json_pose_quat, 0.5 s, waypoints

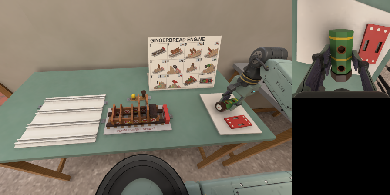R 559 -451 57, -1 0 -100, -97 -24 1, 44. Base. Head -5 48. Camera 235 -7 500, 67 -6 -74, -8 -100 0
{"arm": {"position": [0.559, -0.451, 0.057], "rotation": [0.002, 0.787, -0.617, -0.003], "gripper": 0.044}, "base": [0.000, 0.000, 0.000], "head": [-0.084, 0.836]}

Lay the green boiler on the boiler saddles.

{"arm": {"position": [0.554, -0.269, 0.129], "rotation": [0.002, 0.761, -0.649, -0.003], "gripper": 0.043}}
